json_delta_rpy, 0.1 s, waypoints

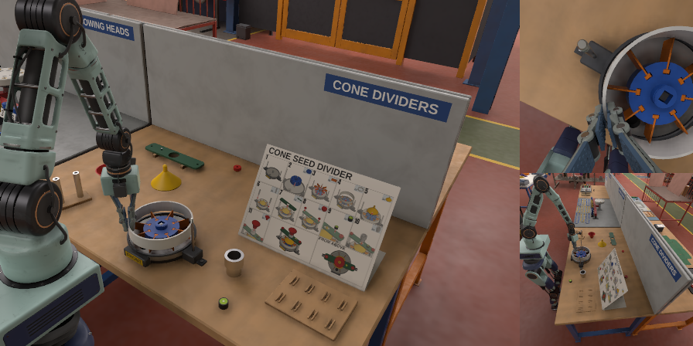R 347 115 928, 2 -2 -100, 71 -71 2, 5. Base. Camera -275 -724 1714, 72 46 -52, 56 -83 5

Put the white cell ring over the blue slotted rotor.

{"arm": {"position": {"x": 0.0, "y": 0.0, "z": -13.0}, "rotation": {"roll": -0.1, "pitch": -0.1, "yaw": 0.0}, "grip": 0.00}, "base": {"forward": -0.2, "left": -0.1, "turn_left": 0.0}}
